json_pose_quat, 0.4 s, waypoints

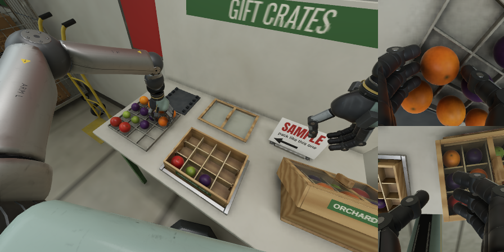R 439 -311 277, -1 0 -100, -26 -97 0, 30, tips 0 -24 144, 23 23 146, 0 23 146, -23 23 146. L 605 254 51, 0 0 -100, -13 99 0, 51, tips 0 35 145, 23 -33 147, 0 -34 147, -23 -34 147. Base. Camera 131 15 608, 63 13 -77, 20 -98 0
{"right": {"position": [0.439, -0.311, 0.277], "rotation": [0.000, 0.991, -0.131, -0.006], "gripper": 0.030, "thumb": [0.000, -0.024, 0.144], "index": [0.023, 0.023, 0.146], "middle": [0.000, 0.023, 0.146], "ring": [-0.023, 0.023, 0.146]}, "left": {"position": [0.605, 0.254, 0.051], "rotation": [0.002, 0.067, -0.998, -0.001], "gripper": 0.051, "thumb": [0.000, 0.035, 0.145], "index": [0.023, -0.033, 0.147], "middle": [0.000, -0.034, 0.147], "ring": [-0.023, -0.034, 0.147]}, "base": [0.000, 0.000, 0.000]}

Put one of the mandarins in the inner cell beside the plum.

{"right": {"position": [0.438, -0.311, 0.277], "thumb": [0.000, -0.025, 0.144]}, "left": {"position": [0.605, 0.254, 0.045], "rotation": [0.004, 0.071, -0.997, 0.000], "gripper": 0.033, "thumb": [0.000, 0.024, 0.143], "index": [0.023, -0.028, 0.146], "middle": [0.000, -0.028, 0.146], "ring": [-0.023, -0.028, 0.146]}}
